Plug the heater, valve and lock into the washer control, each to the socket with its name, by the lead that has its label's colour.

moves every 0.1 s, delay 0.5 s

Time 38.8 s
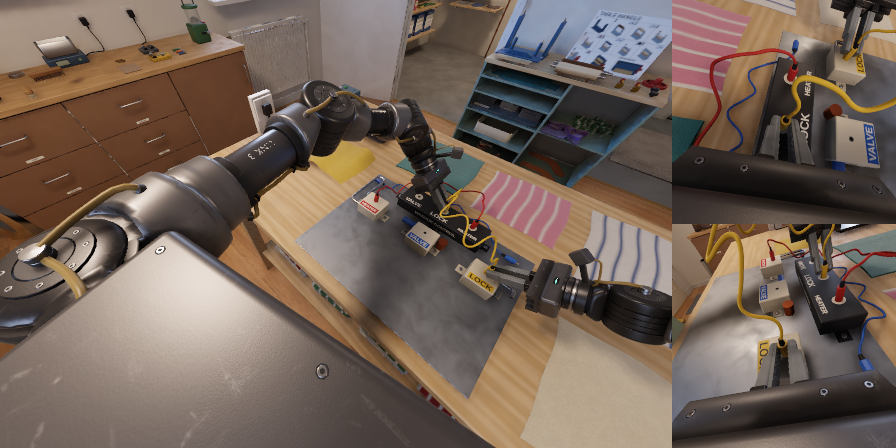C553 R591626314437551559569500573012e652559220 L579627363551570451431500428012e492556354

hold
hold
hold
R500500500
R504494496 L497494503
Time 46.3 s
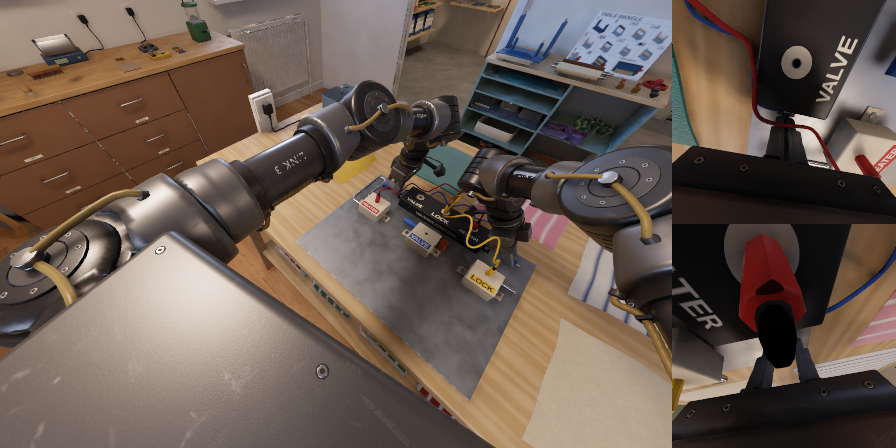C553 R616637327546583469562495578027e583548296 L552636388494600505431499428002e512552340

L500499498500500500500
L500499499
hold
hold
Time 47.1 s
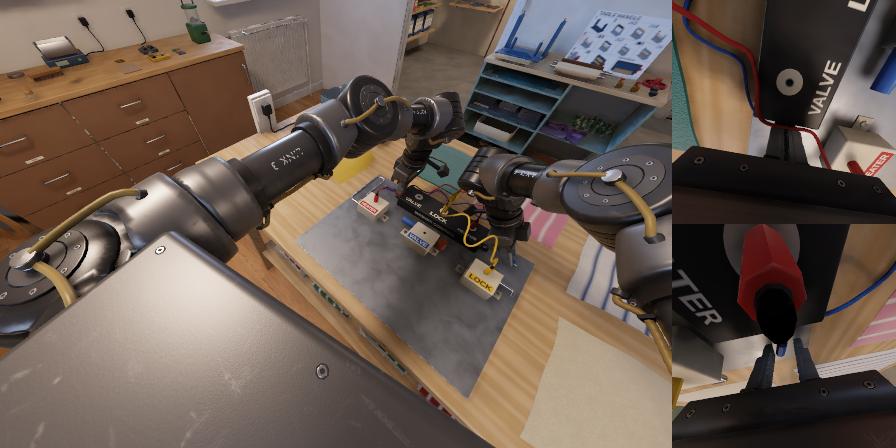C553 R616637327546584470562495578027e583547295 L551636386495600505431500427002e509550343

R499500498500507500500
R499500498500508500500
R499500498
hold
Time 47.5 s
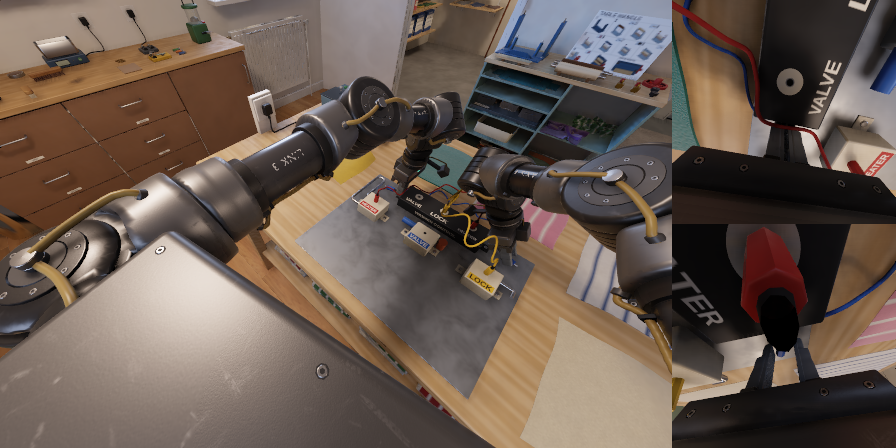C553 R616637327545584469562495578027e583547295 L551636386494600505431500427002e509550343

hold
R500500499500500500473 L501499499500500500519
hold
hold
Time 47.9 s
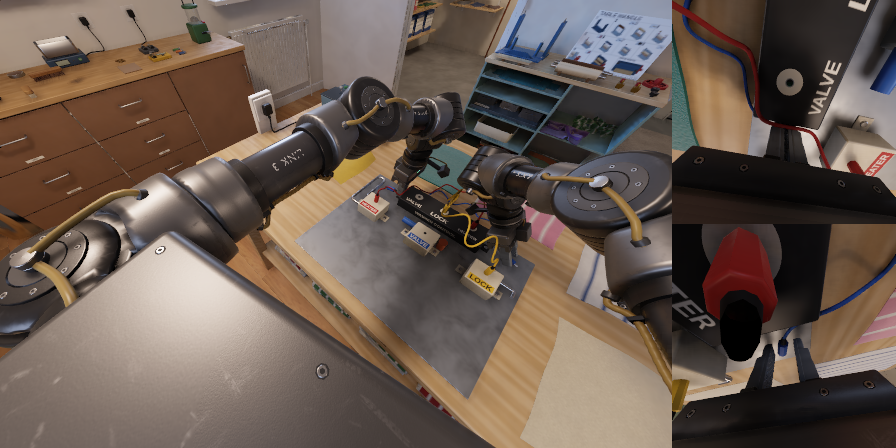C553 R615637326543584466568495573027e582550296 L551636386495600505431500427002e509550343

hold
hold
hold
R499489501503501502500 L500496501503501501500
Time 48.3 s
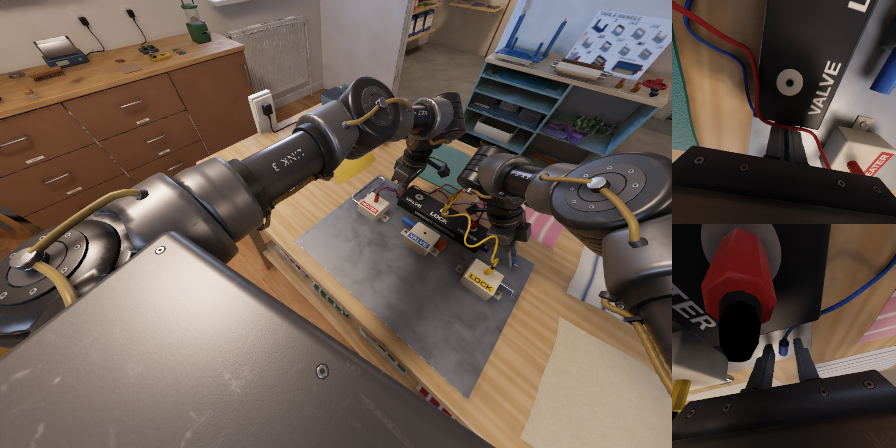C553 R615637326543584466568495573027e582550296 L551636386494600505431499427015e509550343

R495469503508503505500 L499488502509503503500
R491452504513504508500 L497484504514505505503
R488445504516504510500e540433473 L495486505516506506500
R488450503516504511500e535439470 L492491506516506507506
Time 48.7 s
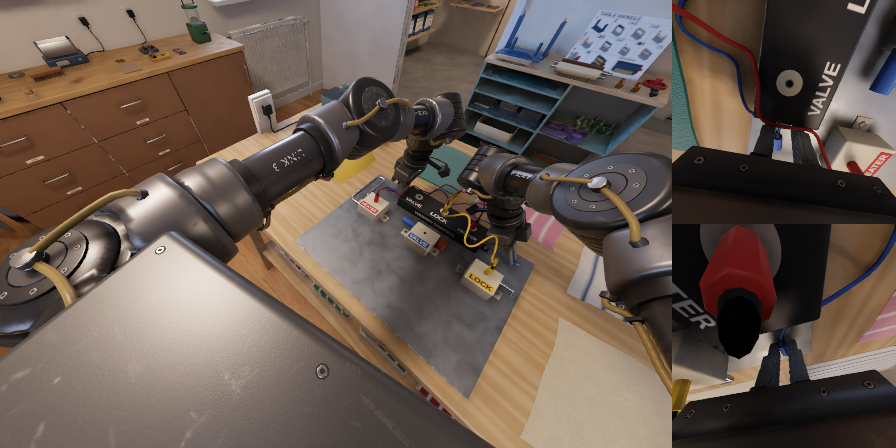C553 R615637326543584466568495573013e582550296 L551636386494600505431499427021e509550343

R489460504515505511500 L491495507515506507500
R490472504515505511500 L490497508515505507503
R492480505516504511500 L491498509516505507500
R493485505516504511500 L491497508516506507503
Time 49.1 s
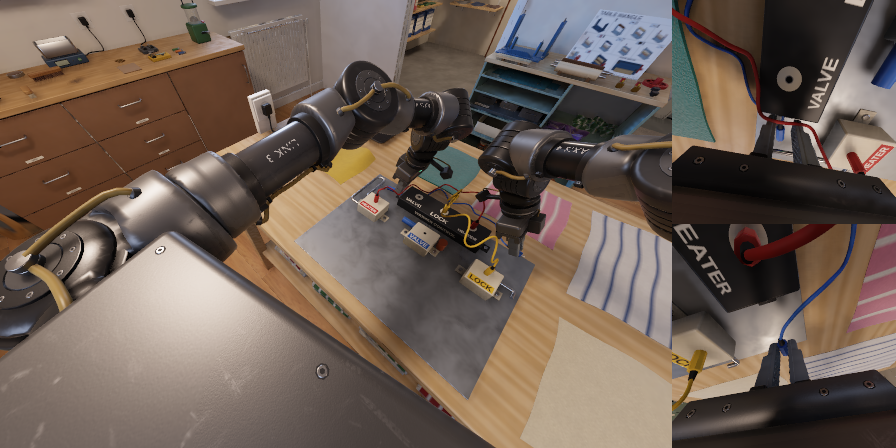C553 R612622328534591477572490569013e594531289 L550631387489597520427506432024e507544344

R492487504516505511500 L491496507516506506500
R492489504514504509500 L491497506514505506500
R493490504512503507500 L493498505511504505500
R496493503508502505500 L496499503508503503500
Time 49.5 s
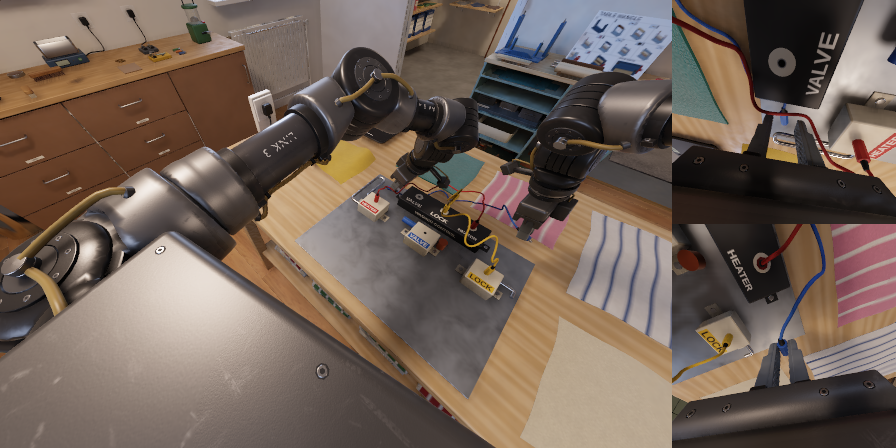C553 R608609329520598496577487562013e608517277 L546630390482590541421512439030e507541344

R498496502505502503500 L497499503505501502500
R499498501502501502500
R499499500501500501500
hold
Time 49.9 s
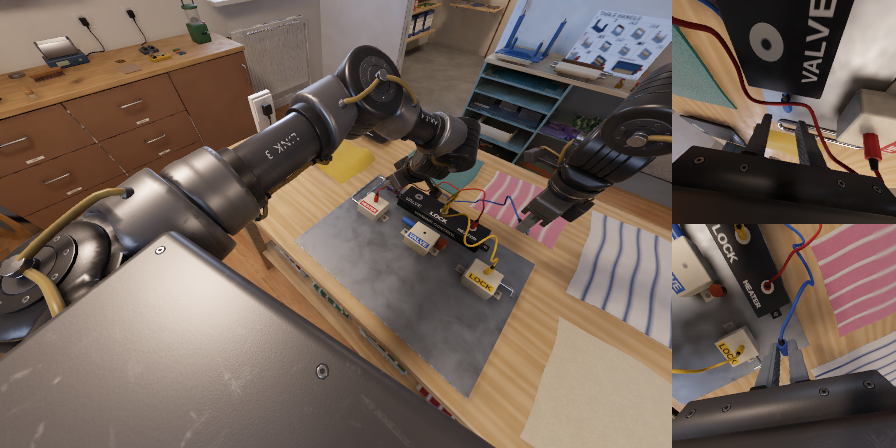C553 R605604331507599514582486555013e620515267 L543628393479579558416516448033e509541343

L500500500500501500500
hold
R500500500
hold
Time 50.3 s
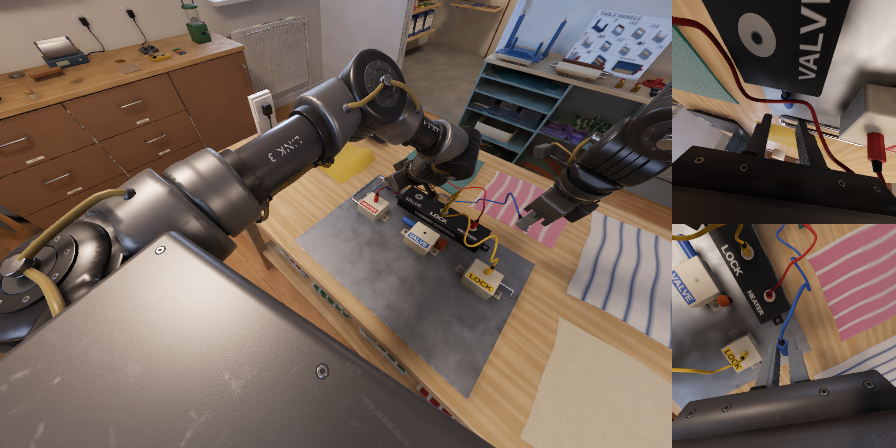C553 R605603332504598518583486554013e623516264 L542628393478576562415517449033e509541342

L500501500500499501497
L503505500498495503500
L506509499497491506500
L507513498496491505500
L506514498497494504500
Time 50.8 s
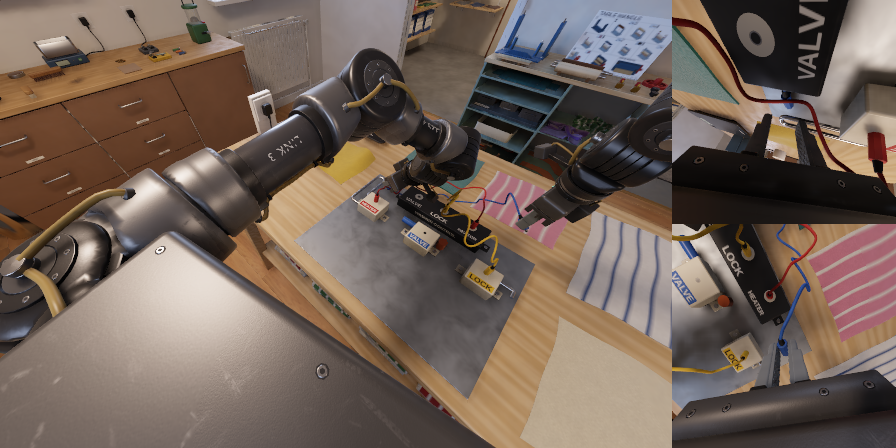C553 R605603332504598518583486554013e623516264 L543628393479576562415517450033e509541342

L502513499499497502500
L500511499
L499507500
L500504500500500500497
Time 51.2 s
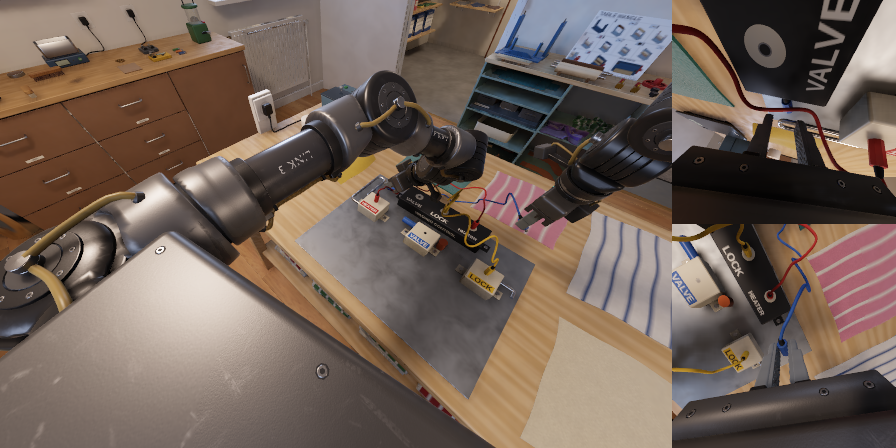C553 R605603332504598518583486554013e623516264 L544631393469576557419510442030e517550335

hold
hold
hold
L499500500500500500472
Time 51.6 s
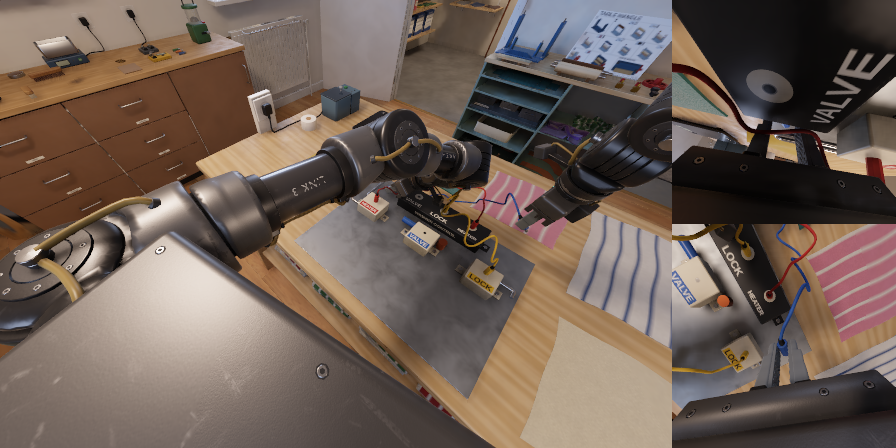C553 R605603332504598518583486554013e623516264 L545636393466576555421508440030e520557331

hold
L500500500
hold
R494497501503501502500 L501493499497500497500
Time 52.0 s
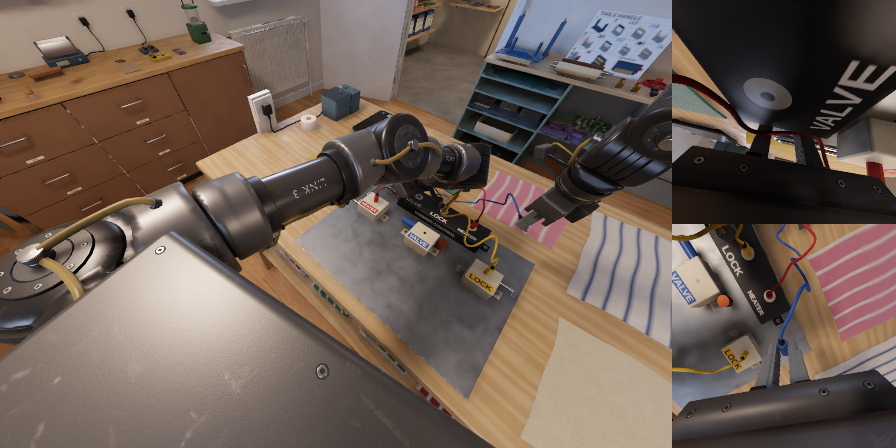C553 R605603332504598518583486554013e623516264 L545636393466576555421508440027e520557331

R483492504508502505500 L502479497491500492500
R474488507513503508500e512499486 L504467496486499489500
R470485508515504509500 L505464494484499487500
R470484508515504510500 L506469493483499487500
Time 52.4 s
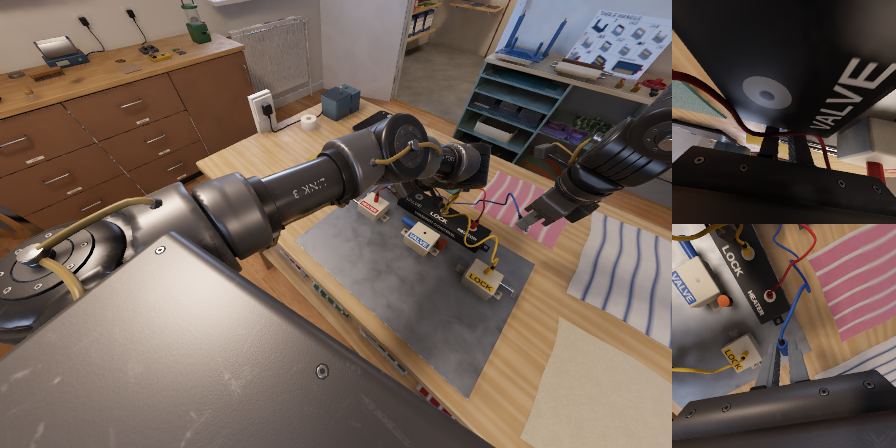C553 R605603332504598519583486553013e623516264 L545636393466576555421508440012e520557331

R471485508515504510500 L508475493483499486500
R471486508514504510500 L509483493483499487500
R471486508514504510500 L508488493483499487500
R470488508514504509500 L508490492484499487500
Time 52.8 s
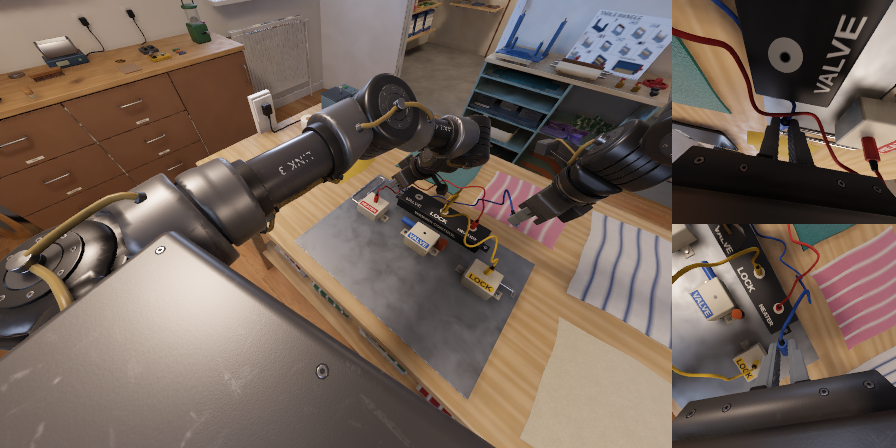C553 R595599334496594535587487547013e627516260 L547625391478589540422509438012e512543340

R469490508515504509500 L508490492484499486500
R466495508515504509500e505516502 L509489491484499486500
R465500508515504510500e502518506 L509490492483499487500
R465506508514503509500 L509491492483499487500
